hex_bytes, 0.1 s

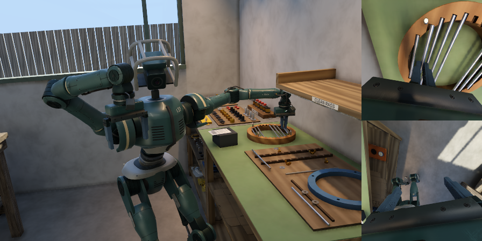R -185 308 865, 0 100 0, -80 0 -59, 110. L 578 565 1650, 1 100 5, -100 1 5, 7. Base. Camera 623, -2 28 96, 100 7 0

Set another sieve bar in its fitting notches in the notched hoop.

8008008008008008000008027E7827800800800FFF800800800
